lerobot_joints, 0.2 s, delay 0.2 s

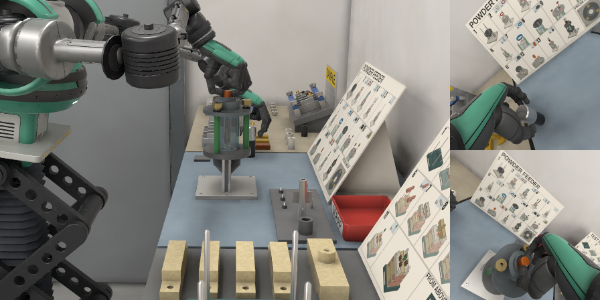R joints 95 26 -78 116 56 -98 84, 460 17 219, -1 1 -100, 100 0 -1, 6, tips 18 31 106, 18 61 107, 6 44 70, -10 40 61, -21 39 56. L joints 75 76 -80 114 52 -53 49, 522 305 73, 0 1 -100, -100 1 0, 43, tips 15 -18 124, 24 -76 126, 6 -76 125, -10 -40 66, -22 -39 60. Torso joints 224. Base. Camera 455 -1383 475, 0 97 -26, 100 0 1
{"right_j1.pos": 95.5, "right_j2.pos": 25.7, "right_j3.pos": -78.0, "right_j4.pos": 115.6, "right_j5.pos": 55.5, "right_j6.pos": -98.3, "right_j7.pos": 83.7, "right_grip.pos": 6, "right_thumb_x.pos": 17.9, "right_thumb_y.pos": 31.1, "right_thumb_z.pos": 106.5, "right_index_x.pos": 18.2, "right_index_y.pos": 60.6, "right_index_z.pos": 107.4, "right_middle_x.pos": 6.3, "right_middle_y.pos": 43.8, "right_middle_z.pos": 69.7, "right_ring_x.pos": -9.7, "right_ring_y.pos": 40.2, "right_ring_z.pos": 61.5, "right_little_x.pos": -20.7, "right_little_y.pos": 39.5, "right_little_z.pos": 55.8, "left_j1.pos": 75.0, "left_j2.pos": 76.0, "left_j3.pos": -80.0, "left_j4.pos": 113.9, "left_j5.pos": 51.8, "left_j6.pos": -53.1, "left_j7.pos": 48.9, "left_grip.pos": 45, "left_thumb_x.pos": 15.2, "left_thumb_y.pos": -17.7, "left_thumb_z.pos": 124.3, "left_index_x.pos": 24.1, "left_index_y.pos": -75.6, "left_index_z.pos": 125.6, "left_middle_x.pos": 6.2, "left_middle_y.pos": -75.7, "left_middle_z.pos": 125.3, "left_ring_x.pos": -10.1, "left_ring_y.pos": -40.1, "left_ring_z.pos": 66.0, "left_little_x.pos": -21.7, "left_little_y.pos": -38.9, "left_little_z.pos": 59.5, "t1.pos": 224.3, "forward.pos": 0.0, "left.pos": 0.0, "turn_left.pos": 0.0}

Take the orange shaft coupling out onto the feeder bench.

{"right_j1.pos": 95.5, "right_j2.pos": 25.7, "right_j3.pos": -78.0, "right_j4.pos": 115.5, "right_j5.pos": 55.5, "right_j6.pos": -98.3, "right_j7.pos": 83.7, "right_grip.pos": 0, "right_thumb_x.pos": 18.4, "right_thumb_y.pos": 35.6, "right_thumb_z.pos": 104.7, "right_index_x.pos": 19.3, "right_index_y.pos": 55.5, "right_index_z.pos": 105.1, "right_middle_x.pos": 6.4, "right_middle_y.pos": 43.8, "right_middle_z.pos": 64.8, "right_ring_x.pos": -9.7, "right_ring_y.pos": 41.1, "right_ring_z.pos": 56.7, "right_little_x.pos": -21.0, "right_little_y.pos": 40.3, "right_little_z.pos": 52.2, "left_j1.pos": 77.5, "left_j2.pos": 77.0, "left_j3.pos": -77.3, "left_j4.pos": 115.5, "left_j5.pos": 56.1, "left_j6.pos": -57.1, "left_j7.pos": 46.5, "left_grip.pos": 45, "left_thumb_x.pos": 15.4, "left_thumb_y.pos": -18.0, "left_thumb_z.pos": 124.3, "left_index_x.pos": 24.1, "left_index_y.pos": -75.6, "left_index_z.pos": 125.7, "left_middle_x.pos": 6.1, "left_middle_y.pos": -76.2, "left_middle_z.pos": 125.3, "left_ring_x.pos": -10.2, "left_ring_y.pos": -40.1, "left_ring_z.pos": 66.0, "left_little_x.pos": -21.4, "left_little_y.pos": -38.9, "left_little_z.pos": 59.6, "t1.pos": 224.3, "forward.pos": 0.0, "left.pos": 0.0, "turn_left.pos": 0.0}
